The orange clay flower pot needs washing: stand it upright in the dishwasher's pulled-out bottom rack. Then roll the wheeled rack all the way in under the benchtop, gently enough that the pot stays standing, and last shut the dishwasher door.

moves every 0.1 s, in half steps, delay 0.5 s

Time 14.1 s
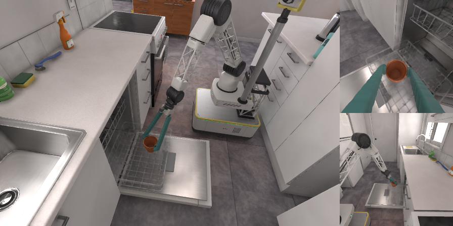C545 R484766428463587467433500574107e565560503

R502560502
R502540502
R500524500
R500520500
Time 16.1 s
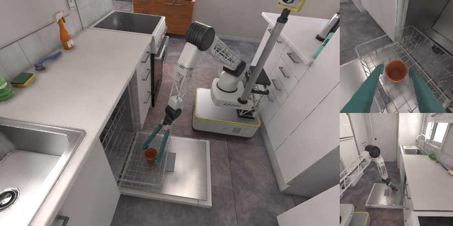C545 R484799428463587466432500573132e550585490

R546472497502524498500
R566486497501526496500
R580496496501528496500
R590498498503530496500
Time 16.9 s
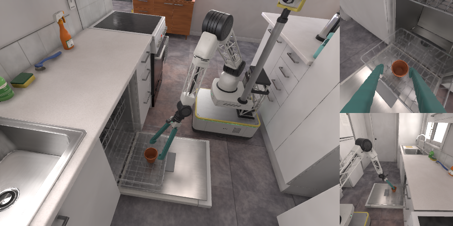C545 R499781428457588479459502591132e573568485

R571546501501536494500
R540566502501534494500
R514574501501532494500
R500566502501524496500
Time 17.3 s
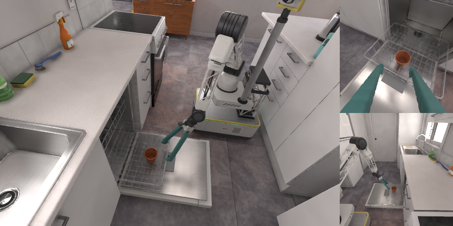C545 R520781427455589491481501598132e590567475

R498544502500514498500
R498520500
R500508502498502498500
hold
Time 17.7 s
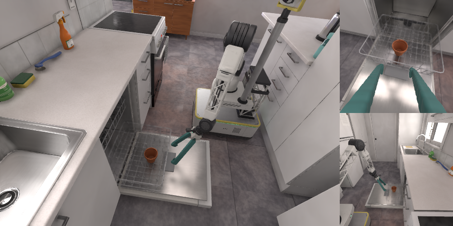C545 R530793427457590503506500600132e595577463

R500498500500500500500
hold
R500498500
hold
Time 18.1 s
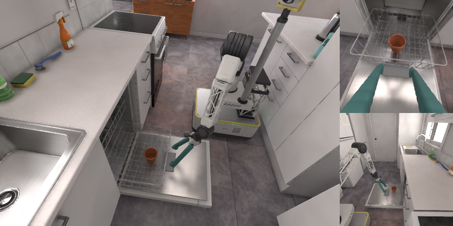C545 R530800427458591506513500599132e593583459

hold
hold
R500498502
hold
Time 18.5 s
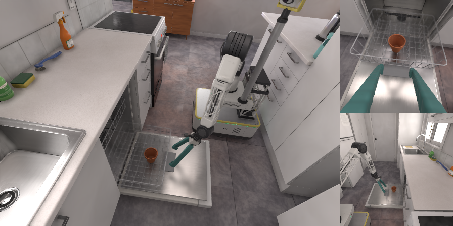C545 R530800427458591506513500599132e593583459

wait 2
R492498500
R483498503
R473500504
R467500503
R465500503
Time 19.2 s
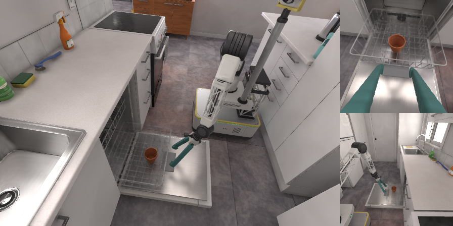C545 R529799427458591506513500599132e593582459

R462498504
R452498506
R441500508
R426500511
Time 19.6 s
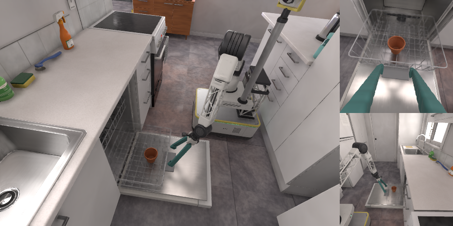C545 R524800428459591506513500599132e589583461

R416500511
R412500512
R410500512
R409498514
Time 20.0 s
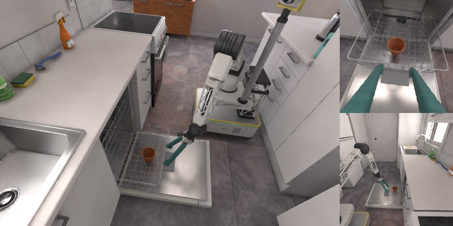C545 R514799429459591506513500599132e583584464

R409498514
R410498512
R408498511
R410498512
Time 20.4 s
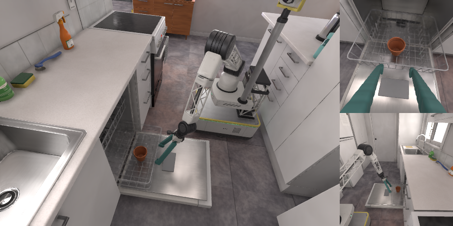C545 R496800431459591506513499599132e571587469

R410498512
R408498511
R408498511
R410498512
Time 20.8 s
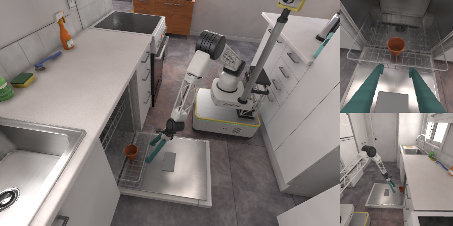C545 R477800434459591506513499599132e560591475

R410498512
R408498511
R412498512
R422500510
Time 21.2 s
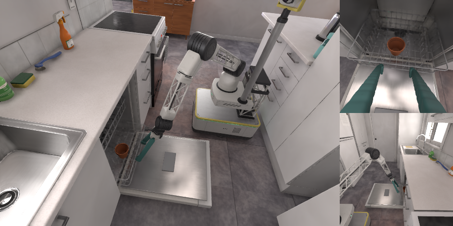C545 R458800436459591506513499599132e550596480

R433498508
R450498506
R462498504
R471498504
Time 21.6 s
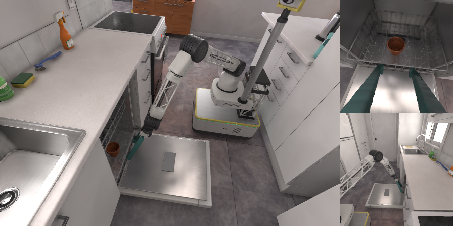C545 R442800439460591506513499599132e543600484

R473498504
R477498503
R481500502
R482500500
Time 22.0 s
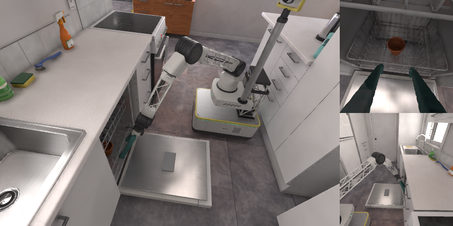C545 R429800440459591506513499599132e536606488

R484500501
R484500501
R482500500
hold
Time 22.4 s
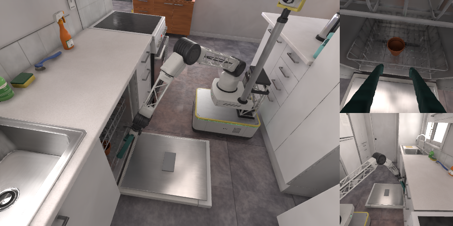C545 R425800441459591506513500599132e535607489

R488498500500500500490
R500498498500500500490
R526496495500500500490
R561494490
R594494479
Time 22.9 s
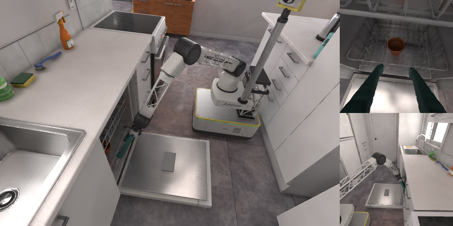C545 R425800441458591506513500599132e535607488

R613496468500500498460
R616498463500500498460
R612498464500500498460
R607502465502502498460
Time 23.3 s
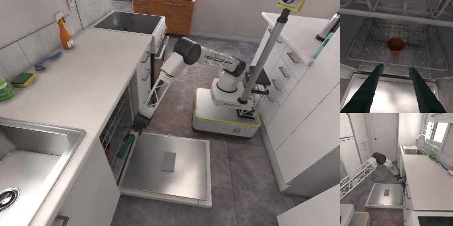C545 R428799442458591506514500599131e537604488

R604502462
R604502460501500496460
R602504462501500496460
R602504460500502498460
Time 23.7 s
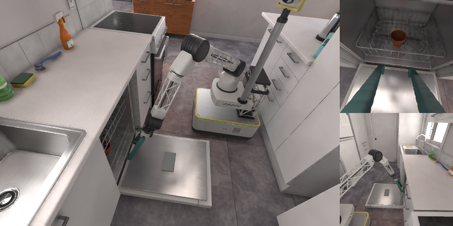C545 R451798434457590505513501599122e550597480

R604504460500502498460
R605502458500500498460
R605504457500500498460
R605502455498500498460
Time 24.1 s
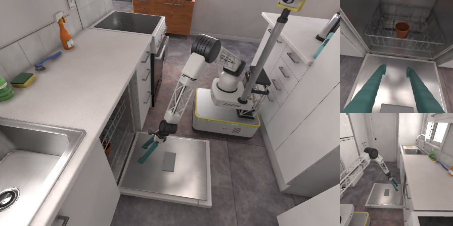C545 R473799426457590505513500599097e563594471

R605502457498500498460
R603502458500500498460
R603504458501500496462
R605502457
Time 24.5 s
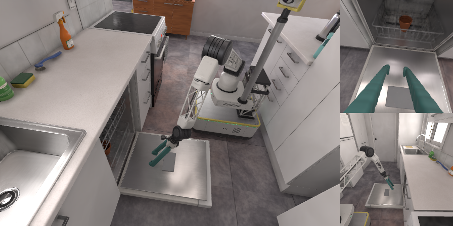C545 R495800417457590506513500599061e577592462

R605502457
R603502456
R603504458
R605504457
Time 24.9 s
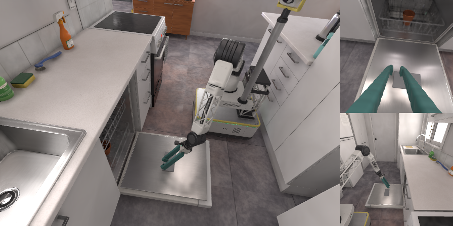C545 R514800409456590506513500599029e588591455

R605502457500500500500
R603502456
R605504457
R603504456
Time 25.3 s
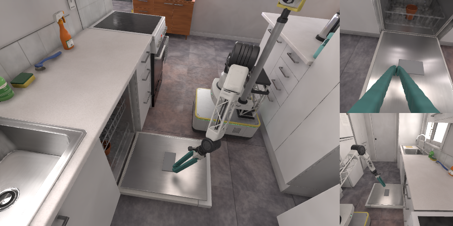C545 R536801400457590506514500599000e603592448

R603502456
R603502456
R605502458
R605506457
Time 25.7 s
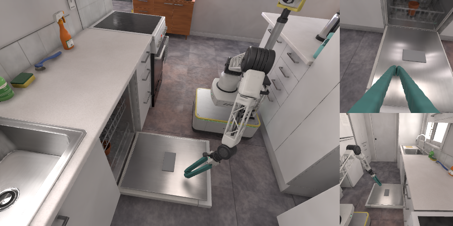C545 R561802389456590506514500599000e624594441

R603510456
R599524457
R590544461
R574568466
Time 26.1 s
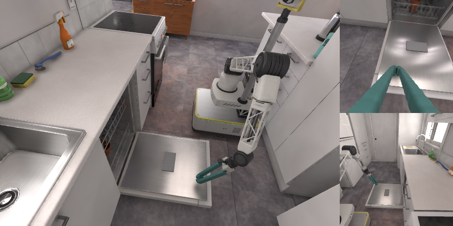C545 R583802380456590506514500599000e640596436

R554588477
R531598486
R514598493
R500580498
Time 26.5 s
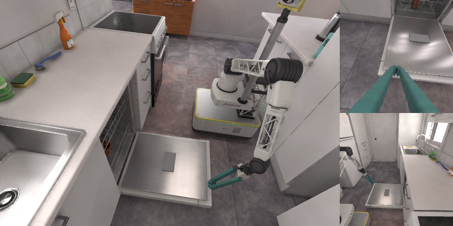C545 R604806371456590506514500599000e655604431

R498554502
R498526500
R500508500
hold
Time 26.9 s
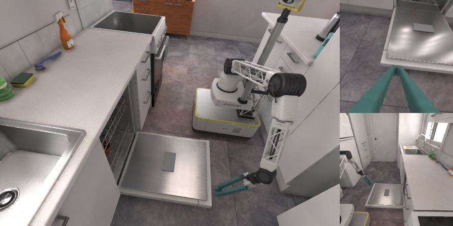C545 R615825367456590507514499599000e660621424

hold
hold
R498512500
R498528500
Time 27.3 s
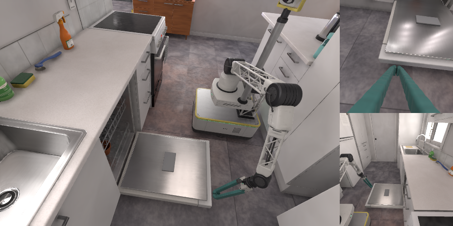C545 R614835367457590506514499599000e660627422

R496556501
R494576501
R481584502499500504500
R471572504498498508500
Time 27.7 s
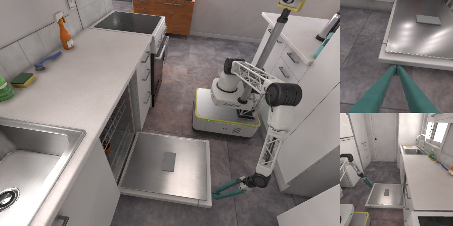C545 R614835367457590506514500599000e659628422

R458548506500498512500
R452522506501500516500
R460494504501500516500
R477474501
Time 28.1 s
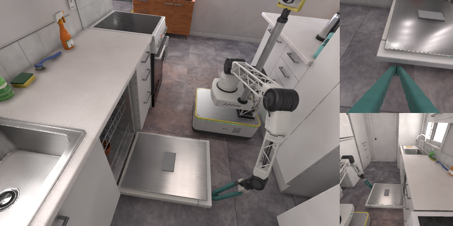C545 R613848367457590507514499599000e658641418

R489458502
R496444501500500502500
R498422500499500504500
R496402501
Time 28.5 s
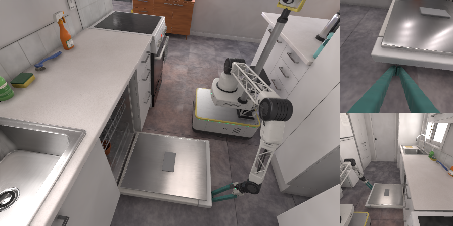C545 R605857368450586508514499599000e658650416

R492388500501500504500
R489382502501500504500
R487382501501502506500
R483382503503502507500
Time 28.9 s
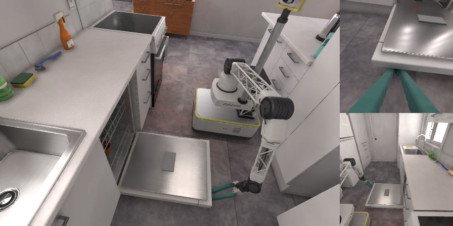C545 R602850368447584507513500599000e659645417

R481386502503502507500
R477388503503500505500
R473386504503502507500
R469384504501502506500
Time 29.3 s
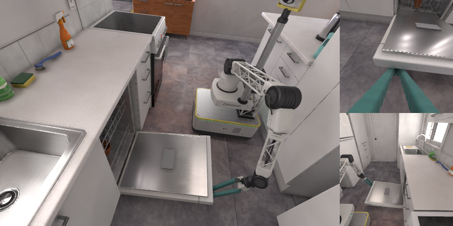C545 R601826368443582506513501599000e661623423

R467386503501500506500
R464386505501500506500
R462388504502500509500
R462390504502500509500
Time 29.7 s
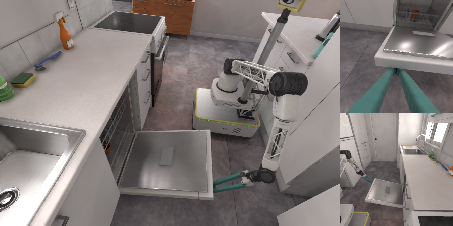C545 R598806369440580508513500599000e660611428

R458392506502500509500
R454390505501502506500
R449392508502502509500
R445398507502500509500
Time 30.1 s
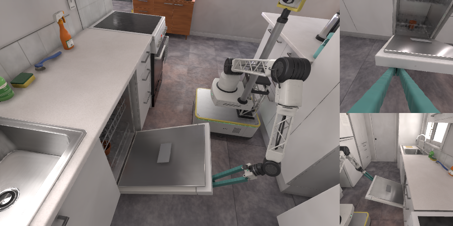C545 R589780370436577508513501599000e657593437

R443402509502500509500
R439402508500500508500
R441408508500500508500
R447414507500500508500
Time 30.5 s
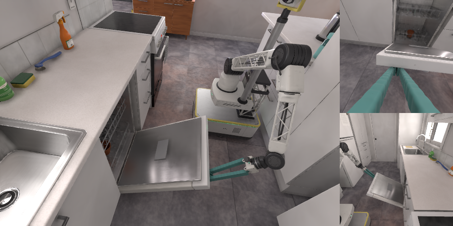C545 R582761371433574509513500599000e655583443

R460442506
R474464505501502504500
R487484503
R498488502501500504500
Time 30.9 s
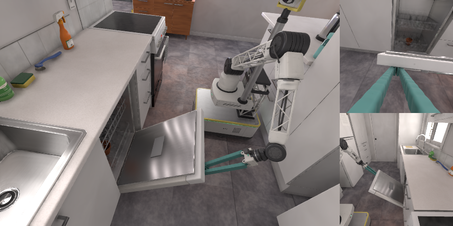C545 R568739373429570509513500599000e649571453

hold
hold
R500500500
R496492501
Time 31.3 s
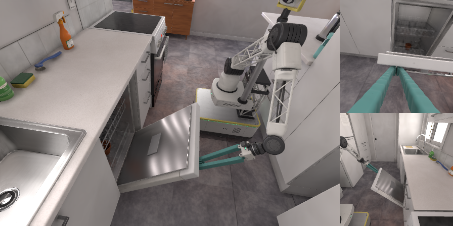C545 R561729374428568510513500599000e646567456

R487482501
R471464504499500504500
R451444508501500506500
R432428510501500506500
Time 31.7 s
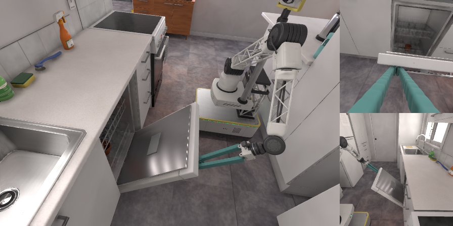C545 R561728374427568510513500599000e646567456

R420420512500500508500
R414418513500500508500
R412422512502500511500
R407424513502502511500
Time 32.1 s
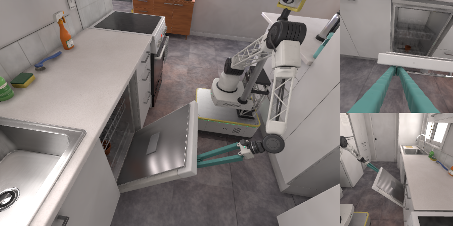C545 R555722374426566510513500599000e644565458

R405434513502500511500
R401432514500500510500
R401436514500500508500
R397438513500500508500
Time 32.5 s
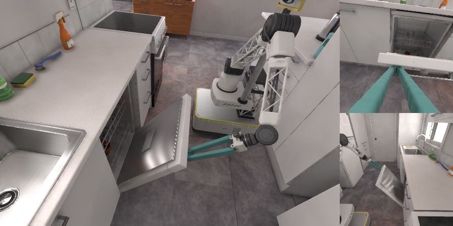C545 R540708376423564510513500599000e639560463

R397442515
R395446515
R393450514
R390460516
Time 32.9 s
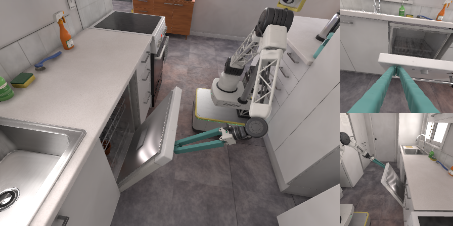C545 R518693379420558511513500599000e629556469

R390458516
R388462516
R387466515
R385476515
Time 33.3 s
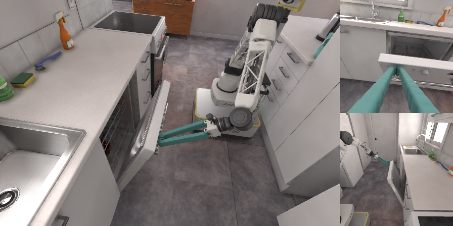C545 R499683382419557511513500599000e621554473

R387476515
R391480514
R401484514
R418494512
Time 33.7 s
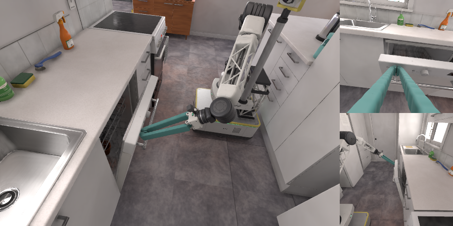C545 R474674385419557511513500599000e607555478

R437500509
R450504506
R454500505
R452500504
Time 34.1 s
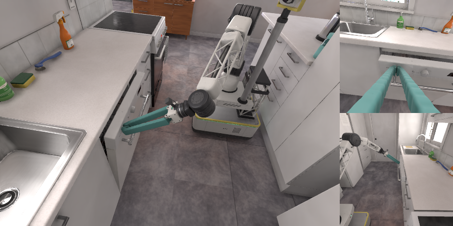C545 R454670388419557511513500599000e599557479

R448500505
R454500505
R466502505
hold
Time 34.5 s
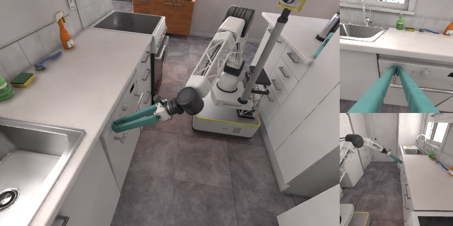C545 R443669390418556511513500599000e592561480

hold
R479504502500500500540
R491502502500500500540
R519500498500500500540
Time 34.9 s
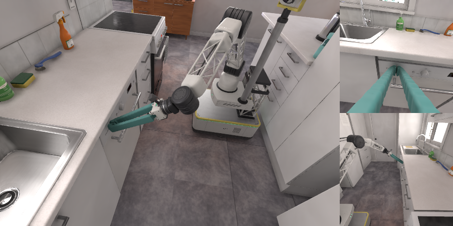C545 R440669390418556511514500599000e590562480

R550496494500500500540
R583494485500498500540
R607488477500498500540
R614488475500500498540
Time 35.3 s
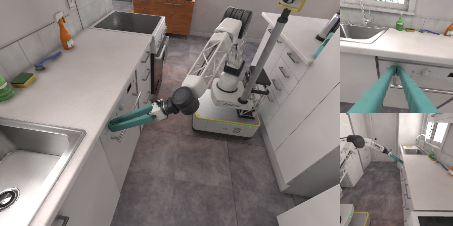C545 R440669390418556511514500599000e590562480

R609490478500502498540
R593488487
R575492493
R550494496
